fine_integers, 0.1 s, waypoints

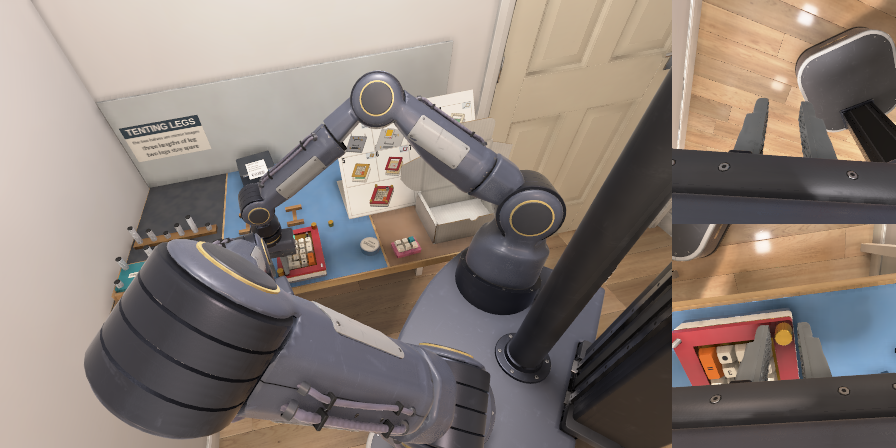R 518 54 908, 0 0 -100, 73 68 0, 24. L 383 201 974, 0 0 -100, -50 -87 0, 27. Base. Camera 49 366 1590, 45 -54 -71, -82 -56 -10
51800,5426,90778,-12578,-28749,4,2393,38265,20145,97439,30338,-8100,-12,2739,0,0,0

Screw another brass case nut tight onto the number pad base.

51738,5405,90737,-9490,-29907,27,793,38266,20156,97435,30317,-8259,43,2739,63,11,-4
